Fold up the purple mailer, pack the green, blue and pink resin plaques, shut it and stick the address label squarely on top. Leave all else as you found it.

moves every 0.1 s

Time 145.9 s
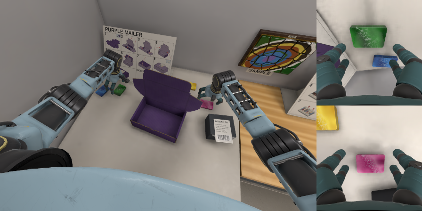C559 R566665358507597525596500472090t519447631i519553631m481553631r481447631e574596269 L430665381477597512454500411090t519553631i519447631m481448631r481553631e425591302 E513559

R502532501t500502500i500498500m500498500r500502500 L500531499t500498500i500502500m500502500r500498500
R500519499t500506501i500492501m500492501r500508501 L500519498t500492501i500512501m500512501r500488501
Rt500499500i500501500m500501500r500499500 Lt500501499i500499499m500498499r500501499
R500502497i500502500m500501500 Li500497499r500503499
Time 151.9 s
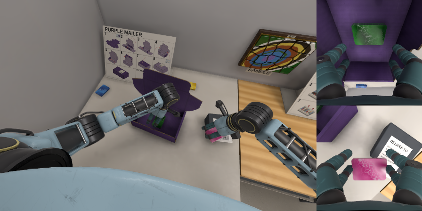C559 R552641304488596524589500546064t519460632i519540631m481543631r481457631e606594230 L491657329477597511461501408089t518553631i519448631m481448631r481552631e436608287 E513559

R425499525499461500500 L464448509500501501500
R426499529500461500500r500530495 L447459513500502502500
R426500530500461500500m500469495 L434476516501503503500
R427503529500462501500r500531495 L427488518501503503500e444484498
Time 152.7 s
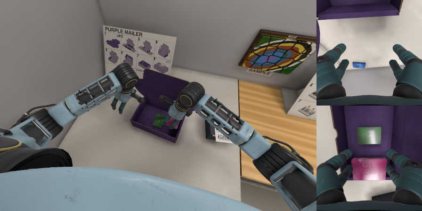C559 R509652321477597509539501592064t519460632i519540631m481543631r481457631e577603261 L450645340474595514455500411090t518553631i519447631m481447631r481553631e407599285 E513559

R489561503501499500500m500467494e481509498 L435507536501504503500
R497550500r500533494 L440509542502503503500
R501533499m500466493r500533493 L444512548502503503500
R502520499t500495500i500505500m500470495r500530495 L447514551502503503500
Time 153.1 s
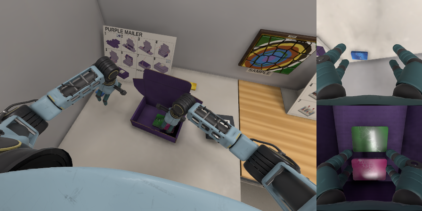C559 R507668322477597510538500592064t519460632i519540631m481543631r481457631e571605260 L429648355471595516451500413090t518553631i519447631m481447631r481553631e399593285 E513559

Rt500490500i500510500m500476498r500524498 L448515553502504503500
Rm500477498r500523498 L450515552502504503500
Rm500478499r500522499 L463511538
Rm500479499r500520499 L480506521
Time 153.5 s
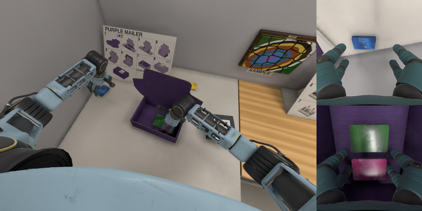C559 R507670322477597510539500592083t519450632i519549632m481543632r481457631e571606259 L414653371470594517448499414090t518553631i519447631m481447631r481553631e402591290 E513559

Rm500480499r500519499 L494501507502501501500
Rm500482499r500518499
Rm500483500r500517500
Rm500485500r500516500 L501499498
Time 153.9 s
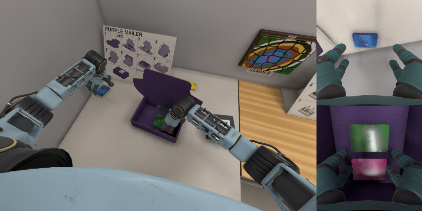C559 R507670322477597510539500592083t519450632i519550632m481543632r481457632e571606260 L413653372469593519448500415090t518553631i519447631m481447631r481553631e402590291 E513559

Rm500486500r500514500
Rm500487500r500513500
Rm500488500r500512500
R501498499m500490500r500510500 L497502503
R501492499m500491500r500509500 L486511514500501501500
R501483499m500492500r500508500 L478523522501502501500
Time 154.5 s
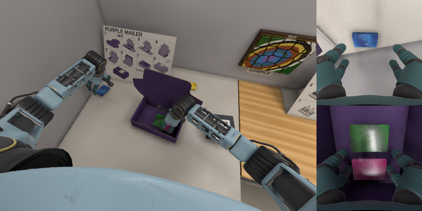C559 R507669322476597510539500592083t519450632i519550632m481544632r481456632e571606260 L411654373469593519447500415090t518553631i519447631m481447631r481553631e403590292 E513559

R500471499m500493499r500507500 L477535523
R502459498500500501500t500508499i500492499m500498499r500502499 L483541517t500498500i500503500m500503500r500497500
R506444495501500503500t500511499i500489499m500502499r500499499 L491537509t500492501i500511501m500511501r500489501
R515434490503500507500t500511500i500489500r500498500 L497528502t500498500i500503500m500503500r500497500
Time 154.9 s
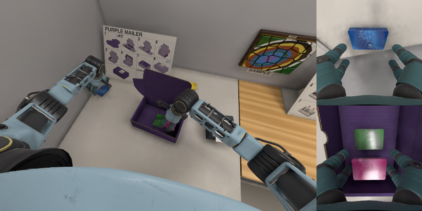C559 R508657321475596511539500592072t519456631i519544631m481545631r481455631e575604260 L405667380469593520446500416084t518551631i519450631m481450631r481550631e412591296 E513559

R524431483505500513500t500512500i500488500m500502500r500498500 L500515499t500488500i500517500m500517500r500483500
R534434477507500518500t500512500i500488500e553491467 Lt500496499i500503499m500503499r500497499
R543440472508500521500t500512500i500488500 Lt500496500i500504500m500504500r500497500
R548445469508500522500t500512500i500488500 Lt500495500i500508500m500505500r500495500
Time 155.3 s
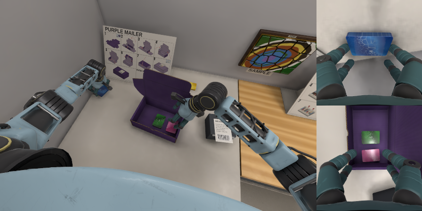C559 R517635316459590518539500592044t519471631i519531631m481547631r481454631e590601251 L404670381469593520446500416073t518545631i519455631m481459631r481541631e414592298 E513559

R550448467508500522500t500512500i500488500 Lt500484499i500527497m500525496r500476496
R551450469508500522500t500503500i500496500m500497500r500503500 Lt501473496i500543490m500539489r500460489
R552449475508499522500t500509497i500485495m500479499r500520499 Li500540491m500532490r500468490
R547455493509499522500t500503500i500495500m500492500r500507500 Lt500476497i500536493m500514496r500486496
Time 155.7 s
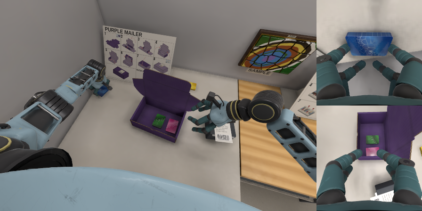C559 R533618306438574526540501592024t519480631i519520631m481542631r481458631e608592230 L404670381469593520446500416069t519542631i519457631m481490625r481510625e414592298 E513559

R534469523509499523500m500489500r500511500 Lt500482498i500528496m500493503r500507503
R520486552509500523500m500488500r500512500 Lt500487499i500522498m500484506r500516506
R507500570509501523500 Lt500489500i500518499m500482506r500517506
R499507567508501520500m500487499r500513499 Lt500491500i500515499m500486503r500514503
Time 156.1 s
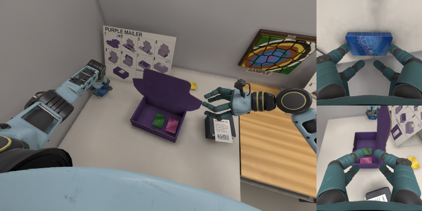C559 R541610319422553531538502592018t519483631i519517631m481527631r481473632e608593229 L404670381469593520446500416070t518542631i519456631m481480629r481520629e414592298 E513559

R496507545506501513500t500506498i500491497m500492498r500509498 Lt500492501i500513500m500489502r500511502
Rt500516494i500477490m500478492r500522492 Lt500492500i500511500m500492501r500508501
Rt500499500i500501500m500496500r500504500 Lt500493500i500510500m500494501r500506501
Li500509500m500496500r500505500
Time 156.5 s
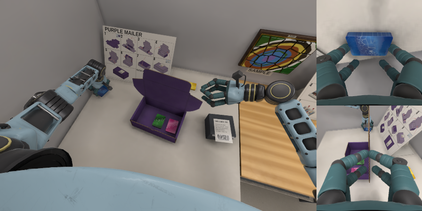C559 R540612330416542534538502592000t519491628i519505627m481511628r481489628e601598236 L404670381469593520446500416071t518543631i519456631m481469631r481530631e414592298 E513559

Lt500494500i500509500m500497500
Rm500503502r500497502 L500499498i500508500m500497500r500503500
L502481492
L505458484500499500500
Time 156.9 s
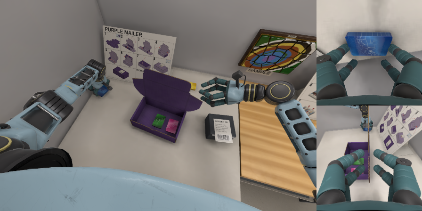C559 R540612330416542535539502592017t519483631i519516631m481517631r481483631e601598236 L405670380469593520446500416071t518543631i519455631m481466631r481534631e413592297 E513559

L509439472500498500500r500501500
L513432462500497500500t500495500e453485475
L516433455500497500500m500499500e457481477
L518435453499496500500r500501500
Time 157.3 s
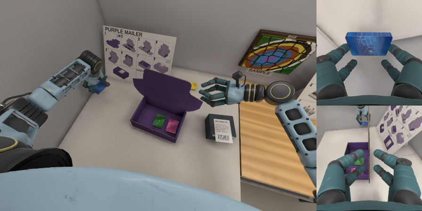C559 R541612330416542535539502592017t519483631i519516631m481517631r481483631e602599236 L409649370468593521448501414071t518543631i519455631m481466631r481535631e397589288 E513559

L525442452
L534448452498496500500
L548464455499496500500
L560481460499496500500
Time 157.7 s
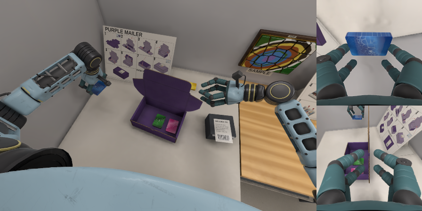C559 R541612330416543535539502592017t519483631i519516631m481517631r481483631e602599236 L419632355467593519451501413071t518543631i519455631m481465631r481535631e390584284 E513559

L569498466499496500500
L574508472499496500500
L576514474499496500500
L576517476499497500500
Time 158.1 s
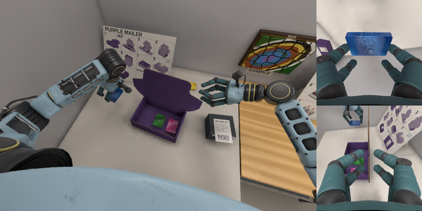C559 R541612330416543535539502592017t519483631i519516631m481517631r481483631e601599236 L442633345466593517455500410071t518543631i519455631m481465631r481535631e401593288 E513559

L574519476500497500500e551520517
L573521477500497500500e550512518
L567530478500497499500e547510513
L559542481500497499500e546513505
